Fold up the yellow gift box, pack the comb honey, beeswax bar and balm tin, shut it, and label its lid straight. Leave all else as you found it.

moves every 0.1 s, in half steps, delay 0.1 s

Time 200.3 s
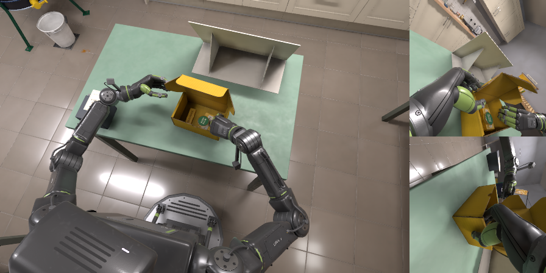C570 R510712337515581556403500526004t515537624i520556625m504555625r487553622l472552609e561694244 L455690367593514466466497406029t515475625i521431626m504431625r487431621l473429609e363696296

hold
L497498486500498500500
L495500474500494500500
L495500469500492500500i501501499
L497500469500494500500
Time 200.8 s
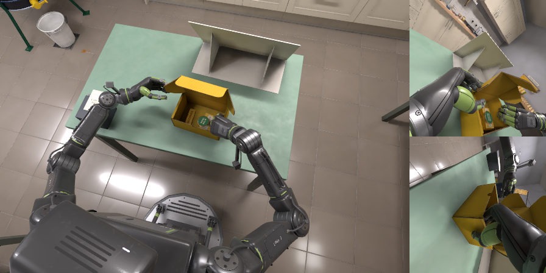C570 R510712337515581557403500526004t515536624i520556625m504555625r487554622l472552609e561694244 L454691364594514470470497405029t515475625i521431625m504431625r487431621l473429609e359697293

L500500469500494500500
L503500469500494500500i500501500
L507500470500494500500m500501500
Rt500523491i500487495r501494497 L510498473500496500500
L507498482
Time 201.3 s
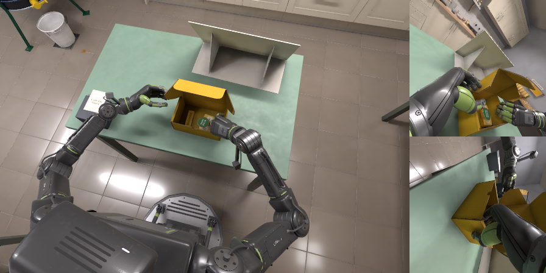C570 R510712337515581557403500526004t514536624i520555625m504555625r487554622l472552609e561694244 L455691356596514475476497403028t515475625i522432625m504431625r487431621l473429609e353696289

Li499500501
hold
hold
L516498490
L527498485
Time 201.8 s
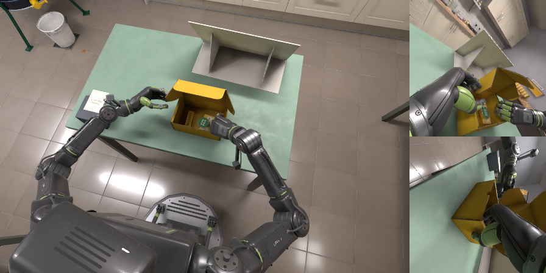C570 R510712337515581557403500526004t514535624i520554625m504555625r487554622l472552609e561694244 L456691355596514475476497403028t515475625i521432626m504432625r487431621l473429609e353696289

L533498485
L531496489i500500499e508494514
L531496492e510492516
L523496495
L499496499
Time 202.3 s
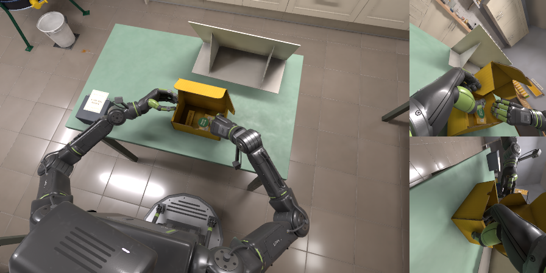C570 R510712337515581556403500526004t514535624i520555625m504555625r487554622l472552609e561694244 L464691353596514475475497403028t515475625i521432625m504432625r487431621l473429609e355695292

L475498503
Rt501524491r500495498 L465498510
L463496517
L467496524i501500501
L473496524
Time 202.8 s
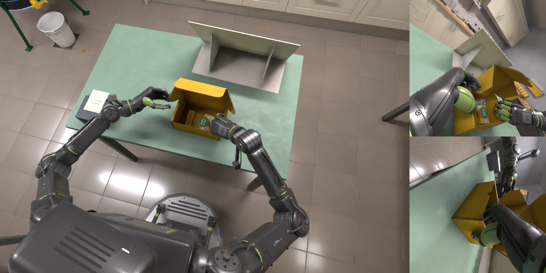C570 R510712337515581557403500526004t514536624i520555625m504555625r487554622l472552609e561694244 L457691356596514475475497403028t515475625i521432625m504432625r487431621l473429609e353695290

L486496514
L496498504
Li499500500
hold
Rt501518493i500490496m500496498r501496498 L497496500
Rt500506498i500497499m500499499r500499499 L483494511500504500500
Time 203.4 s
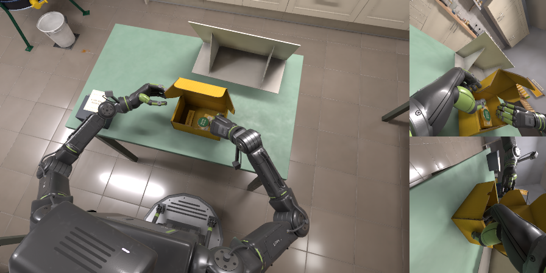C570 R510712337515581556403500526004t514536624i520555625m504555625r486554622l472552609e561694244 L454690359596514475475497403028t515475625i521432626m504432625r487431621l473429609e354696290

Rt500499500i500501500m500501500r500501500l500501500 L467492524500506500500
Rt500497500i500503500m500503500r500503500l500504500 L466490528500508500500
Rt500495500i500505500m500505500r500504500l500506500 L473486529500512500500
Rt500486500i500513500m500512500r501512499l500518500 L487480535497520500500
Rt500488500i500514500m500513500r501510499l500514500 L497476540497528500500
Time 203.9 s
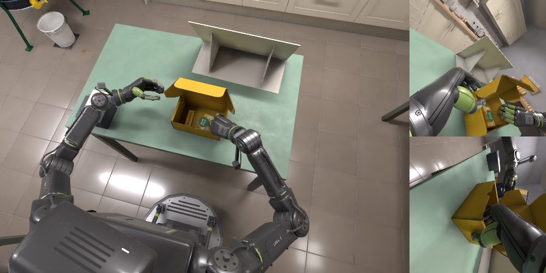C570 R510711337515581557403500526013t514531624i520559625m504559625r486558622l472557609e561694244 L447688366593514467467496406028t515475625i521432626m504432625r487431621l473429609e359694295

R500494497500502500500t500493500r501509500 L508472540497532500500
R500486494500506500500i501504500r500507500l500506500 L517472537497532500500
R497472486501508499500 L527474527499530501500
R496458476r500503500 L534478514499524501500
R496444467500502500500 L524486504499514501500
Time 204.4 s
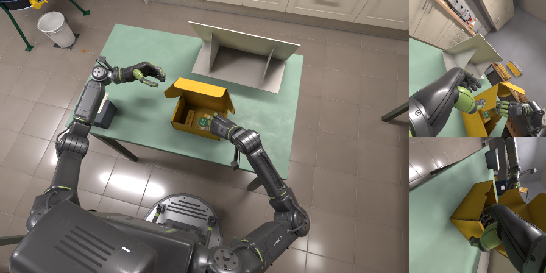C570 R510708335518581556405500530035t515522625i521571626m504571625r487571621l472573610e562693244 L451682375580512441441494419028t515475625i521432626m504432625r487431621l473429609e379682313

R502436462496502504500
R531444461481512524500
R564456462463522545500
R585466467453526558500e526480463
R592470477450530563500t501502500i500499500r500497500l500497500
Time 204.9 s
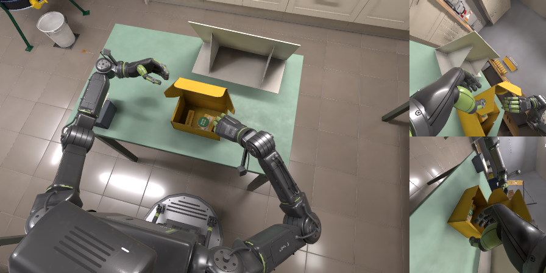C570 R518694324503592538411486542034t515522625i521571626m504571625r487572621l472573610e569686238 L452681375577512438438493422028t515475625i521432626m504432625r487431621l473429609e380681314

R582474495449530565500t501507499i500497499m500499500
R565476518449530565500t500503500i500497500m500497500
R545478543447530563500t500506499i500497500m500498500
R532478561449530562500t500499500i500501500m501500500
R526480567449530562500i499500500m500499500
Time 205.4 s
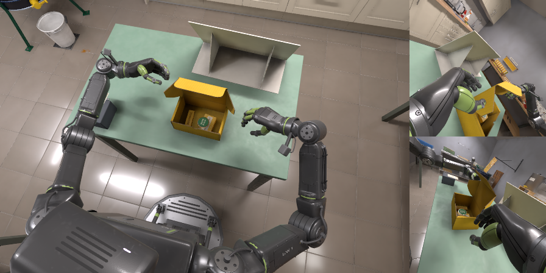C570 R535687327449586498444469577026t515527624i521568625m504569625r487569621l472571610e567684245 L453681375577512438438493422028t515475625i521432626m504432625r487431621l473429609e380681314

R523482567450530563500
R519482565450530563500i500499500m500499500
R508486562449530562500
R480492556449530562500
R457494545453530558500
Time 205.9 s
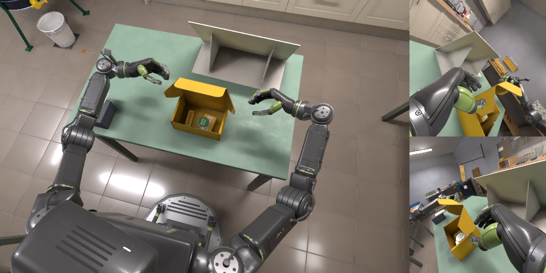C570 R537681345407536487483491598028t515525624i521568625m504568625r487569621l472571610e559683260 L453681375577512438438493422028t515475625i521432626m504432625r487431621l473429609e380681314

R466496522471518537500
R487498504490506513500
hold
hold
R473500507 L524498487
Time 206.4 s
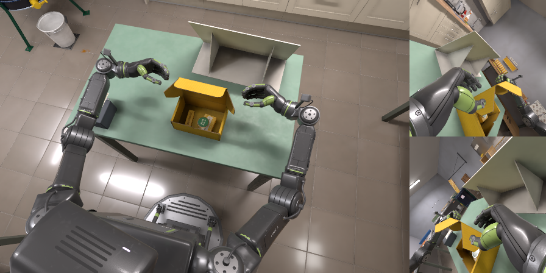C570 R532680350401512493494507600028t515525624i521568625m504568625r487569621l472571610e556688259 L453681375577512438438493422028t515475625i521432626m504432625r487431621l473429609e380681314

R446500514501500499500 L548500478501500499500
R438498511504500499500 L553500474503500497500
R445498507507500499500e490514501 L547498474506500497500
R450498501510500496500e492514497 L541498473511500497500e503514492
R456500493517500494500e489520491 L533500468516498496500
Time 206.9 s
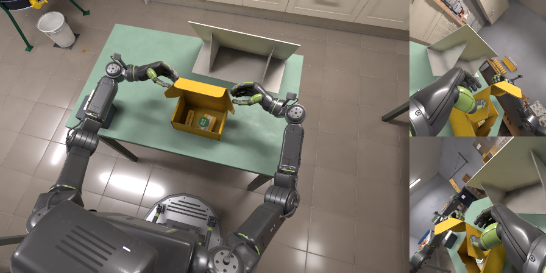C570 R519680353401514494494503600028t515525624i521568625m504568625r487569621l472571610e553692259 L465681370577513438438497422028t515475625i521432626m504432625r487431621l473429609e382686312

R465504476531500492500 L512504460530498490500
R476510459545500486500 L495510452545500486500
R483514452554500483500 L485516450555500482500
R485520450558500482500 L485522453558500482500
R485528456560500481500t499501500 L488528456558500482500
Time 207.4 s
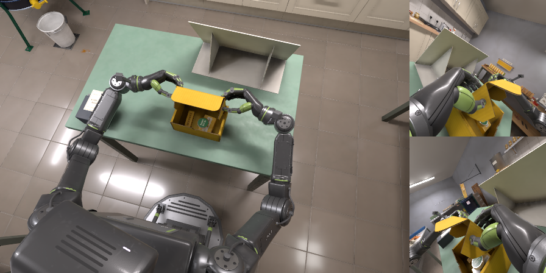C570 R512683346403525500493471596029t516525624i521569625m504568625r487569621l472571610e551700252 L466684360580525445440529426029t515475625i521431626m504432625r487431621l473429609e378695304

R486532460558500482500 L489532460558502479500i501501499
R488534467554500483500 L490534465555502482500
R490534473547500485500 L492534472547500485500t499499499i500502499
R493520484530500490500 L494520483528500489500
L499508493
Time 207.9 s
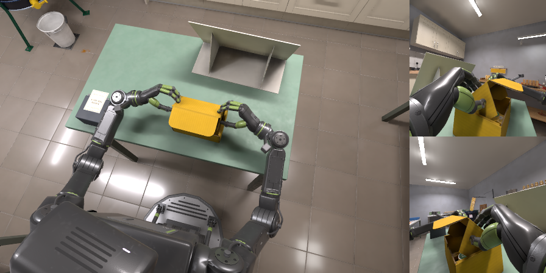C570 R509693337409537518484428567029t515525624i521569625m504568625r487569621l472571610e542712243 L463693351585536463449573454029t515475624i521431625m504431625r487431621l473429609e380708293

R499500499i500498500
Lt500497500r500505500l500505500
R500498497 Lt501493499i500503499m500503499
R504500490t500501501 L490500496499500501500t501490498i500505499e487496501
R511500483496500501500t500502501 L479500496496500501500t501492498r500501500
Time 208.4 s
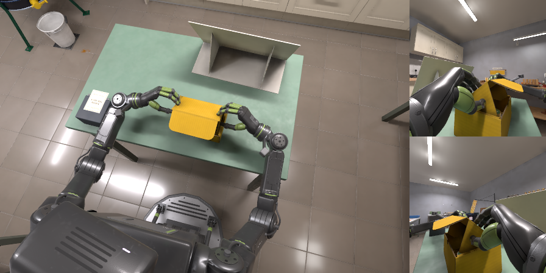C570 R509693336409537519483426566029t514525624i521568626m504568625r487569621l472571610e542712242 L463694350586536463449574455026t515473624i521431625m504432625r487434622l473433609e379708293

R527484485486498506500i499499500 L463486505487500504500t500497500i500503500r500501500l500501500
R544466490474498508500t501500500 L455470519474500508500t499507502i500498501m500499501r500496500l500495500
R549456505456500512500 L453460538457500514500m500498501
R542448514445502515500t500495499i500504500m500504500r500504500l500504500e558450508 L456466552440498519500t500499501i500503500m500504500r500503500l500502500
R513434516456514501500t500488499i501512500m500511500r500511500l500511500 L454484559430492526500t500496500i500505500m500505500
